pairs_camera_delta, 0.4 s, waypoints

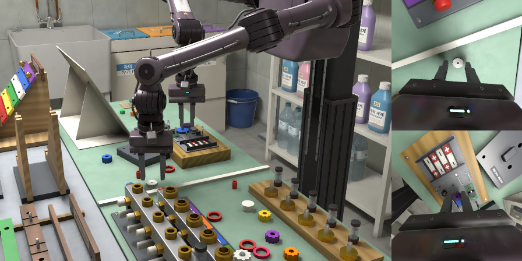R -28 -24 1504, 0 93 37, -100 2 -5, 21. L -115 119 1285, 0 93 37, -100 1 -2, 41. Base. Camera 613, 0 -93 -37

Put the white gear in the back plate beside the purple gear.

R: position x=-1 y=+12 z=+6 rotation rx=-0.7 ry=-0.5 rz=-0.1 grip=-10 | L: position x=+0 y=+0 z=+1 rotation rx=-0.1 ry=+0.2 rz=+0.0 | base forward=+0 left=+0 turn_left=+0.0
